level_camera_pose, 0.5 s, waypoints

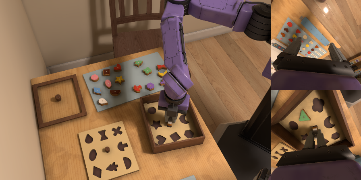R 126 852 525, 0 100 0, 98 0 -21, 14. L 319 666 187, 0 100 0, 80 0 -59, 94. Base. Camera 1694, 0 80 61, 100 0 0
R531713381500600500598500479014 L580667297500600500580500441094 B500500500

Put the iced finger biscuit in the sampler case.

R531716381500600500598500479010
